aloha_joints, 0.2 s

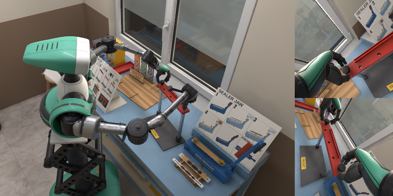R joints 90 22 -72 61 95 -70 -29, 618 -32 324, 0 0 -100, 43 90 0, 33, tips 15 23 125, 24 71 126, 7 71 126, -10 41 63, -21 39 58. L joints 91 55 -78 110 57 -87 70, 536 206 323, 0 -1 -100, -96 -28 0, 34, tips 15 -22 124, 23 -71 125, 7 -71 125, -10 -41 64, -22 -39 58. Torso joints 296. Base. Camera 202 -1042 1317, 14 73 -66, 99 -15 4
[1.595, 0.954, -1.353, 1.923, 1.000, -1.520, 1.221, 0.35, 0.015, -0.022, 0.124, 0.023, -0.071, 0.125, 0.007, -0.071, 0.125, -0.010, -0.041, 0.064, -0.022, -0.039, 0.058, 1.578, 0.378, -1.254, 1.058, 1.666, -1.220, -0.497, 0.34, 0.015, 0.023, 0.125, 0.024, 0.071, 0.126, 0.007, 0.071, 0.126, -0.010, 0.041, 0.063, -0.021, 0.039, 0.058, 0.296, 0.000, 0.000, 0.000]

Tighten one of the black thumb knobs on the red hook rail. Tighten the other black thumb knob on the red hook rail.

[1.625, 0.833, -1.392, 1.853, 0.954, -1.751, 1.540, 0.35, 0.015, -0.022, 0.124, 0.023, -0.071, 0.126, 0.007, -0.071, 0.125, -0.010, -0.041, 0.065, -0.021, -0.039, 0.059, 1.589, 0.226, -1.189, 0.744, 1.797, -1.410, -0.984, 0.34, 0.015, 0.023, 0.125, 0.024, 0.071, 0.126, 0.007, 0.071, 0.126, -0.010, 0.041, 0.064, -0.021, 0.039, 0.059, 0.297, 0.000, 0.000, 0.000]
